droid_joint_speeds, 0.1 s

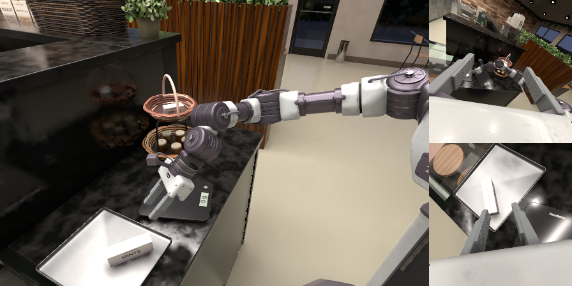R joints 61 45 -52 81 -57 -33 -87, 716 -310 104, 67 7 -74, 11 -99 0, 44. L joints 106 60 -46 144 -46 -3 -30, 388 44 552, 48 -87 -7, -85 -49 18, 104. Torso joints 756. Camera 717 146 604, -30 -78 -55, -94 35 3

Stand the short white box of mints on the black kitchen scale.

[-0.08, 0.55, 0.18, 0.46, -0.23, 0.27, 0.18, 0.58, 0.00, 0.00, 0.00, 0.00, 0.00, 0.00, -0.01, 0.00, 0.000]
